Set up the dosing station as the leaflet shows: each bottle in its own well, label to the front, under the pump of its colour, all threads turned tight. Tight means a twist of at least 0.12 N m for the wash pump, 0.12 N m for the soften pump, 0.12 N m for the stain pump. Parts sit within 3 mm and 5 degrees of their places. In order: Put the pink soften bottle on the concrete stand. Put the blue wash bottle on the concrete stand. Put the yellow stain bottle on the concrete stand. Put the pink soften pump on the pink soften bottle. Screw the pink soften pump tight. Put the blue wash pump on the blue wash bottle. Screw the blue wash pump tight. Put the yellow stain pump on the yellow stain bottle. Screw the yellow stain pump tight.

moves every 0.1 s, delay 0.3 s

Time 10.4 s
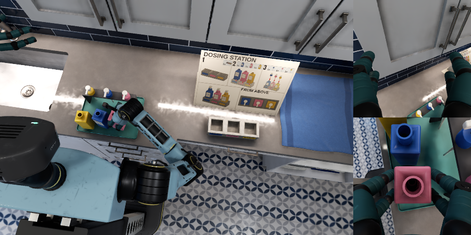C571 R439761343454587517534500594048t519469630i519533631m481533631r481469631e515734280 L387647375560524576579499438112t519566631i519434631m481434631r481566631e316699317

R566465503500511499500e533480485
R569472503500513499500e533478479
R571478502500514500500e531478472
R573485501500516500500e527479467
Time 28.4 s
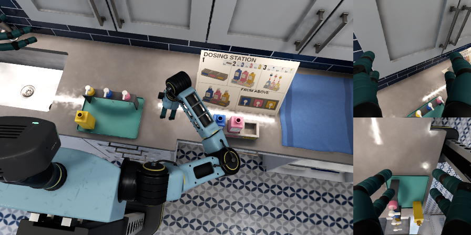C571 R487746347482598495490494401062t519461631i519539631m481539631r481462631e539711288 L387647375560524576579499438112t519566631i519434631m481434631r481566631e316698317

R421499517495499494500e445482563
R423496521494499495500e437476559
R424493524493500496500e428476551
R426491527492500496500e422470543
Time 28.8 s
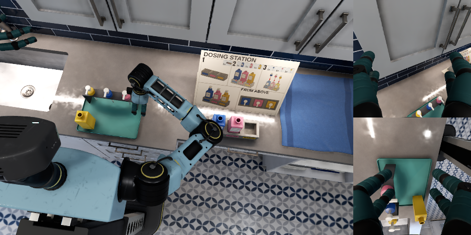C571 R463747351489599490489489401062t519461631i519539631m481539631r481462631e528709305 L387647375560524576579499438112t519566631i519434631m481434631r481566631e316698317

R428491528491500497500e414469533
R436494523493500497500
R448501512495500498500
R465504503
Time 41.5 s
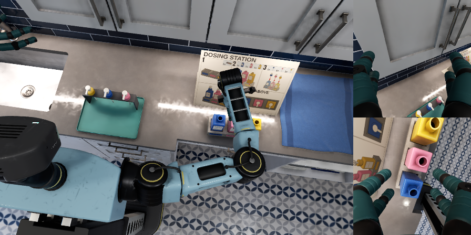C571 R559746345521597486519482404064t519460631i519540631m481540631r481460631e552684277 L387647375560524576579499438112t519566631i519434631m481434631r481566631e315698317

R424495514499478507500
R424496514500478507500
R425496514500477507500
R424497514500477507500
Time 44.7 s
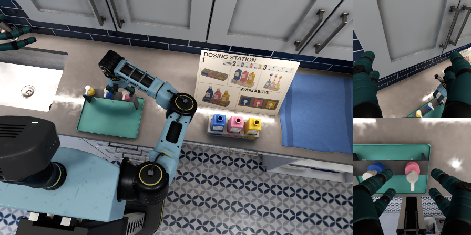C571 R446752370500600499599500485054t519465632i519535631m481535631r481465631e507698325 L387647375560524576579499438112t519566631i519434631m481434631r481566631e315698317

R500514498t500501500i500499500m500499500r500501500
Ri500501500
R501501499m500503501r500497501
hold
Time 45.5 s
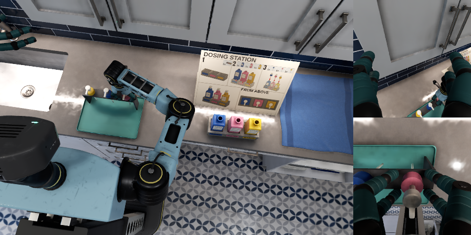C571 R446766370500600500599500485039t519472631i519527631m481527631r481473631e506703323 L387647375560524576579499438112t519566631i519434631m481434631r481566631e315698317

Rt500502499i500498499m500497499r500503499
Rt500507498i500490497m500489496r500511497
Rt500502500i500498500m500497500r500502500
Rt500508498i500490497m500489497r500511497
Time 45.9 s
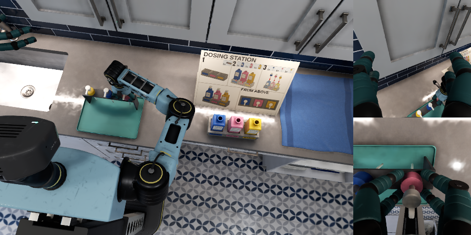C571 R446766370500600500599500485019t519483631i519518631m481517631r481483631e506703323 L387647375560524576579499438112t519566631i519434631m481434631r481566631e315698317

Rt500512495i500483493m500482492r500517492
R501497499t500514493i500478490m500478489r500521489
R501484499t500512494i500481491m500481490r500519490
R501467499t499511495i500481491m500482491r500518491
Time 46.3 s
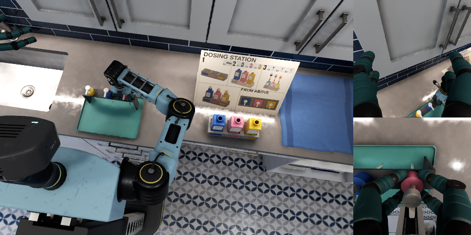C571 R446766370500600500599500485014t519485630i519516630m481514630r481486630e506703323 L387647375560524576579499438112t519566631i519434631m481434631r481566631e315698317

R500448498i500480491r500517492
R501437498
R501440498
R501452498
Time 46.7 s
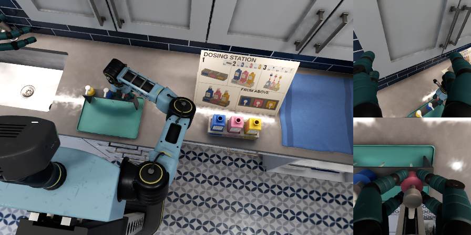C571 R446759370500600500599501485010t520487629i519514629m481511629r481489629e508700324 L387648375560524576579499438112t519566631i519434631m481434631r481566631e315698317

R502467497
R504477495
R512484488
R521487479
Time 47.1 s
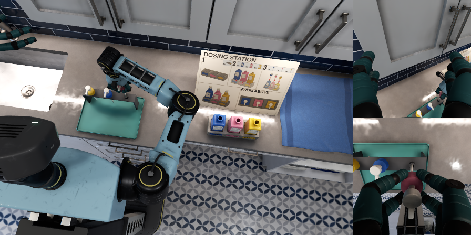C571 R446741370499600501599501485010t519487629i519514629m481511629r481489629e509693326 L387647375560524576579499438112t519566631i519434631m481434631r481566631e315698317

R537491467501499500500
R550496457
R562499453
R568500455
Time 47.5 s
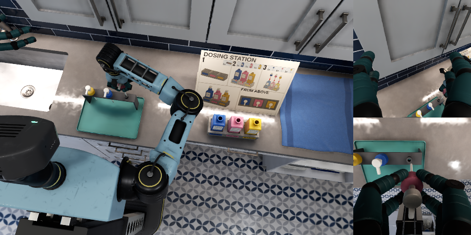C571 R450734366499600501599501485010t519487629i519514629m481511629r481489629e517691323 L386648375560524576578499438112t519566631i519434631m481434631r481566631e315698317

R572499462499499499500
R574497469
R576495476499499499500i501480490
R577493482
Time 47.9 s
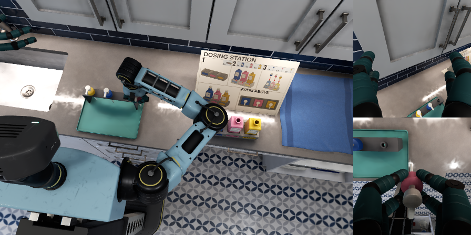C571 R468733352499600503599501486010t519487629i519514629m481511629r481489629e533691311 L387647374560524576578499438112t519566631i519434631m481434631r481566631e315698317

R578491486499499499500
R579491489
R580490491499499499500
R580490492
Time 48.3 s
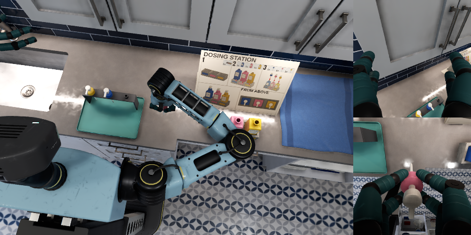C571 R498731342499600502599501488010t519487629i519514629m481511629r481489629e551684283 L387647375560524576578499438112t519566631i519434631m481434631r481566631e315699317

R579490493499499499500
R579491494
R579492496500499499500i501479490m501483492r501516493
R579494496500499499500
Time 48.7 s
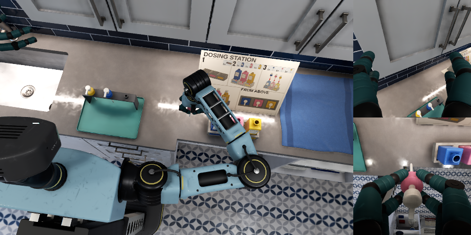C571 R522728340499600502599501489010t519487629i519514629m481511629r481489629e554678269 L387647374560524576578499438112t519566631i519434631m481434631r481566631e315699317

R575498496
R568503496499499499500
R552511497
R535517498
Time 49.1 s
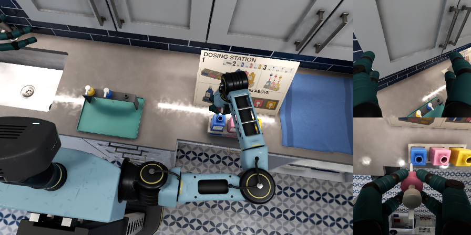C571 R550726338499600501599501490010t519487629i519513629m481510629r481489629e554674261 L387647374560524576578499438112t519566631i519434631m481434631r481566631e315698317

R517514499
R506508499
hold
hold
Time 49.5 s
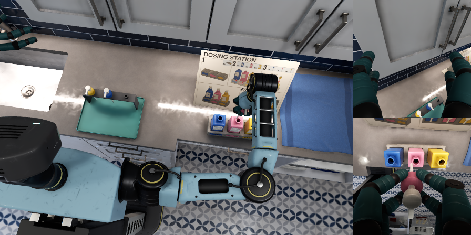C571 R571729337498600500600502491010t519487629i519513629m481510629r481489629e554675262 L388647375560524576579499438112t519566631i519434631m481434631r481566631e315698317

R499499499500500499500
R499499499
Rt499511496i501479489m501483492r501517492
Ri501479489m501483492r501517492
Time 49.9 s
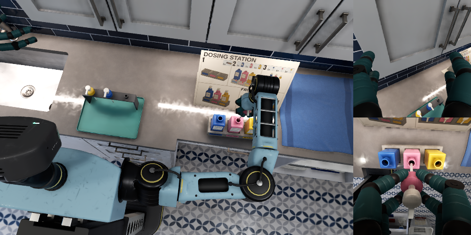C571 R572731337499600500600501491010t519487629i519513629m481510629r481489629e554675262 L387647374560524576579499438112t519566631i519434631m481434631r481566631e315698317

R498502499500497500500i501479490m501483492r501516493
R497506499500495500500i501480490m501484492r501516492
R497516499i501480490m501484492r501516492
R498526499i501481490m501485492r501516492
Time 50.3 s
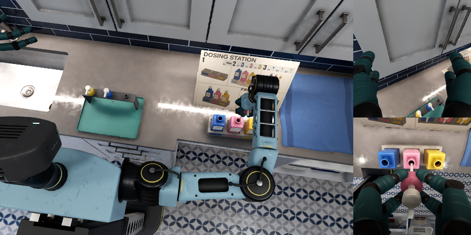C571 R572731337500600500600500491010t519487629i519513629m481510629r481489629e554675262 L387647375560524576579499438112t519566631i519434631m481434631r481566631e315698317

R499538499i501481491m501485493r501516493
R499544499i501481491m501485493r501516493
R499544499i501481491m501485493r501516493
R499540499i501482491m501486493r501516493
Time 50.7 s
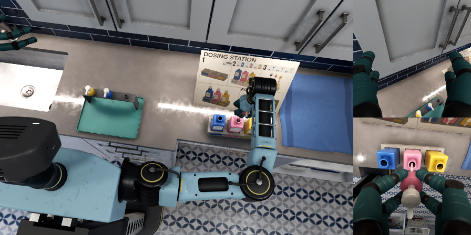C571 R571736337500600500600500495010t519486629i519513629m481510629r481489629e554676263 L387647374560524576579499438112t519566631i519434631m481434631r481566631e315698317

R499531499501500499500t498511496i501482491m502486493r502515493
R499523499i502482491m502486493r502515493
R499516498i502482491m502486493r502515493
R499511498t499511496i502482491m502486493r502515493
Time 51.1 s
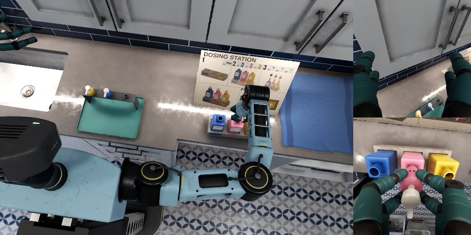C571 R572751337500600499600500495010t519486629i519513629m481510629r481489630e554679265 L387647375560524576579499438112t519566631i519434631m481434631r481566631e315698317

R499508498i502482492m502487494r502514494
Ri502482491m502486494r502514494
Ri502481491m502486494r502514494
Ri502481491m502486494r502513495
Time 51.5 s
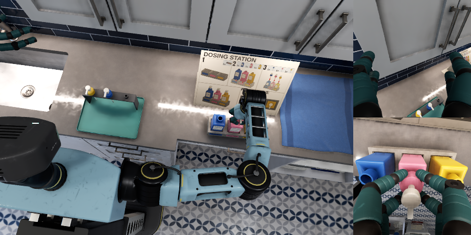C571 R571757337501600500600500495011t519486630i519513629m481510629r481489629e554680266 L387647374560524576579499438112t519566631i519434631m481434631r481566631e315698317

Rt499512495i500483492m500484493r500516493
hold
R500505499
R500504499
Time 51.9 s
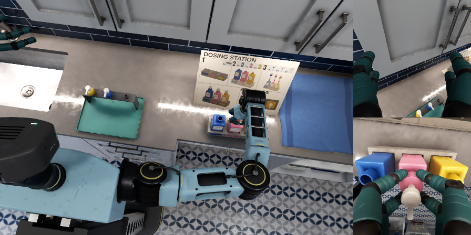C571 R571757337501600500600499495011t519486630i519513629m481510628r481490629e554681266 L387648374560524576579499438112t519566631i519434631m481434631r481566631e316698317

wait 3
R500504498
R500504497
R500505497
R500506497
R500508497
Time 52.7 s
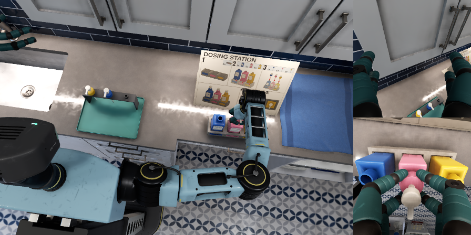C571 R571757337501600500600499495011t519487630i519514629m481510628r481490629e554681266 L387647374560524576579499438112t519566631i519434631m481434631r481566631e315698317

R500509498
R501510498
R501511498
hold
R500510498500499501500
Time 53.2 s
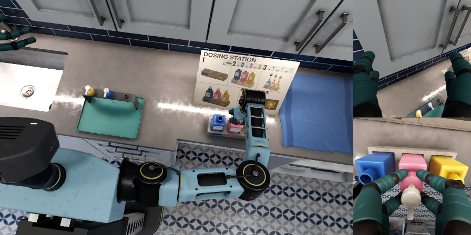C571 R571757337501600500600499495011t519487630i519514629m481510628r481490628e554680266 L386647374560524576579499438112t519566631i519434631m481434631r481566631e315698317

hold
hold
hold
Ri500481492m500485493r500515493
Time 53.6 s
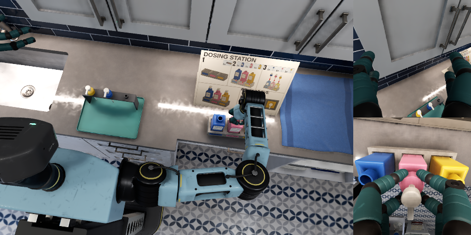C571 R571758337501600501600499495011t520487629i519514629m481509628r481491628e554681266 L386648374560524576579499438112t519566631i519434631m481434631r481566631e316698317

R500510498499500501500
hold
hold
R500510498500523501500t499512495
R500510498500545501500
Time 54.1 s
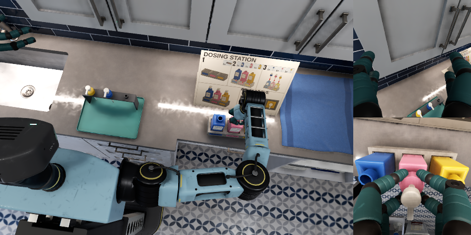C571 R571758337500600500600500496011t520487629i519514629m481508628r481491628e554681266 L386647374560524576579499438112t519566631i519434631m481434631r481566631e316698317

R500510498499562501500
R500509498499566501500
R500508500499567501500
R500503499499567501500
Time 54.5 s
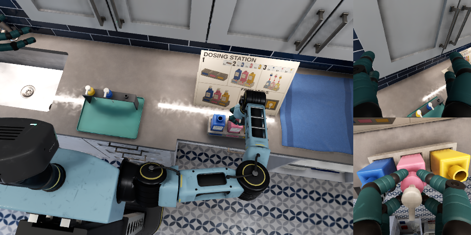C571 R571758337500600501593500464011t520487629i519514629m481508628r481492628e554681266 L386647374560524576579499438112t519566631i519434631m481434631r481566631e316698317

R499503498499567501500
R500503498499568501500
R500503499499567501500t499510496i500482492m500486492r500513493
R500503499499567501500
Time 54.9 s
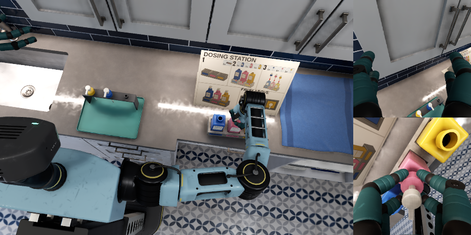C571 R571759337500600500539500408011t520487629i519514629m481508629r481492628e554681266 L387647375560524576579499438112t519566631i519434631m481434631r481566631e315698317

R499503499500567501500e501498502
R499503499500567501500
R499502499500567501500
R500502499500567502500
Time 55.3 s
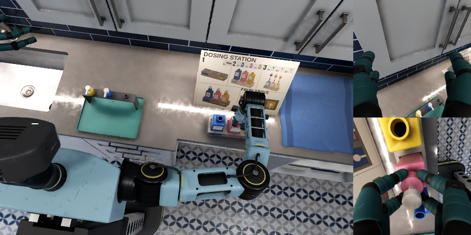C571 R571760337500600500459500409011t520487629i519514629m481508628r481492628e554681266 L387647374560524576579499438112t519566631i519434631m481434631r481566631e315698317

R500502499500567502500t499511496m500485492r500514492
R500502499500567501500
R499502498500568501500
R499502499501568501500
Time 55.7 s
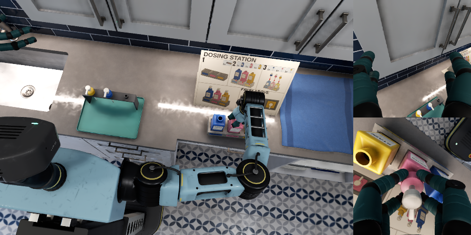C571 R571760337500600500406500467011t520487629i519514629m481508628r481492628e554681266 L387647374560524576579499438112t519566631i519434631m481434631r481566631e315698317

R499502499501567500500
R499502499501563500500
R499502499500544500500
R499502499501523500500
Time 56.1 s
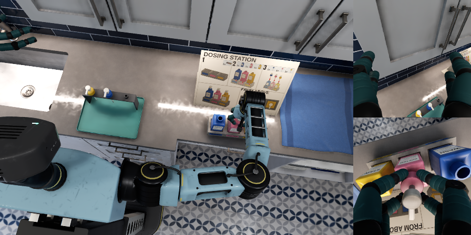C571 R571760337500600500412500547011t520487629i519514629m481508628r481492628e554681266 L387647374560524576579499438112t519566631i519434631m481434631r481566631e315698317

hold
R500502499501502500500
hold
hold
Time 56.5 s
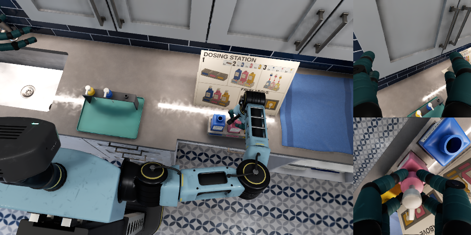C571 R571760337500600500444500583011t520487629i519514629m481508628r481492628e554681266 L387647374560524576579499438112t519566631i519434631m481434631r481566631e315698317

R500501500500477500500
R500501500500455499500
R500500500501439499500
R500499500501435499500
